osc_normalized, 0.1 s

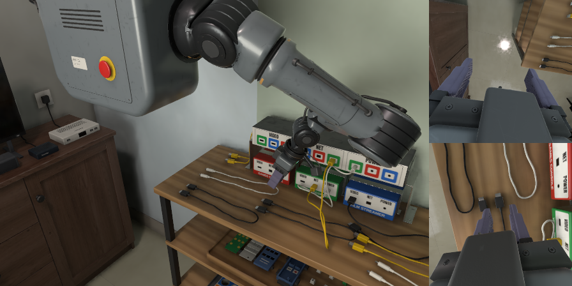R 340 -203 96, -2 41 -91, 100 3 -1, 32. L 360 370 359, 0 0 -100, 0 -100 0, 94. Base. Camera -472 -613 704, 69 55 -46, 60 -80 -5

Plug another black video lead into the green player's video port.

[-0.008, 0.018, -0.042, 0.001, 0.001, 0.057, 0.32, 0.000, 0.000, 0.000, 0.000, 0.000, 0.000, -1.00, 0.000, 0.000, 0.000]
